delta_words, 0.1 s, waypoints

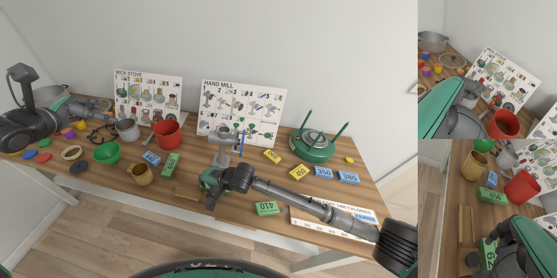R 2 565 281, 0 100 -1, -71 0 70, 27, tips 15 18 124, 15 75 125, 7 44 75, -10 40 66, -21 39 60. L -303 281 386, 58 57 58, 71 1 -71, 96, tips 15 12 123, 21 -106 124, 4 -106 125, -13 -107 122, -28 -104 102. Base. Head 0 46. Camera 647, 0 72 70, 100 0 0

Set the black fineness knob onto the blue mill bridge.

R down 26 tipaway 0 close 1t500500500i500499500m500500500r500500500l500499500 L right 0 B500500500 E499499
